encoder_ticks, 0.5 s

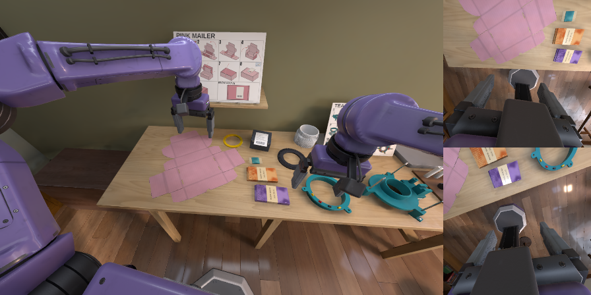R joints 152 48 52 121 -20 -101 88, 385 -176 353, 0 0 -100, 0 -100 0, 94. L joints 151 31 42 95 -11 -99 68, 492 188 388, 0 0 -100, 0 -100 0, 94. Torso joints 748. Base. Camera 129 18 706, 68 16 -71, 22 -98 0
3775,2595,2641,3429,1817,904,3054,94,3762,2400,2521,3126,1919,920,2825,94,748,0,0,2048

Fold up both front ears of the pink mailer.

3701,2641,2603,3469,1681,989,2996,73,3755,2418,2505,3260,1827,1069,2859,76,748,0,0,2048
